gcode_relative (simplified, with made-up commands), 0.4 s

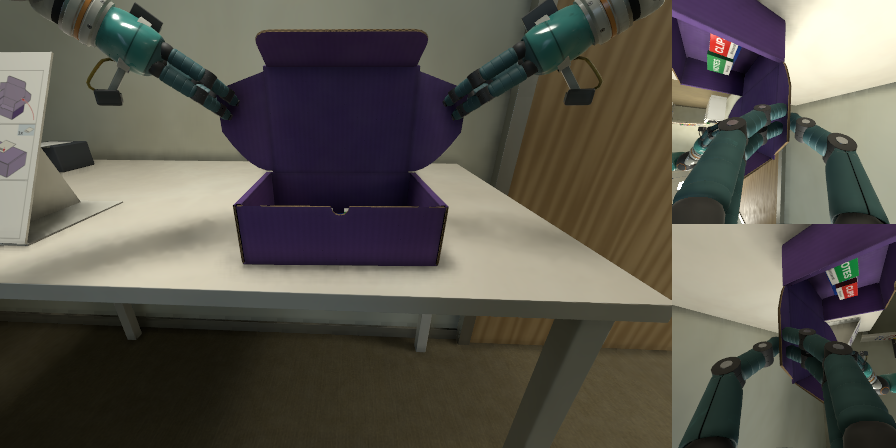R 641 -179 191, 46 67 -58, -83 55 -2, 0, tips 0 -9 145, 12 5 145, -12 8 146. L 647 165 191, 44 -69 -58, 84 53 1, 0, tips 0 9 145, 12 -4 146, -12 -7 146. Base. Head 0 24. Camera 193 0 201, 91 0 -41, 0 -100 0

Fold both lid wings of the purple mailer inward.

T1 G91 G1 X-16.9 Y19.0 Z-0.4 A0.1 B-0.1 C-12.4 S0.0
T2 G91 G1 X-17.0 Y-19.5 Z-0.3 A-0.5 B0.1 C12.0 S0.0
T2 M100 (index) 0.0 0.7 -1.0
T2 M100 (middle) 0.0 -1.1 0.0
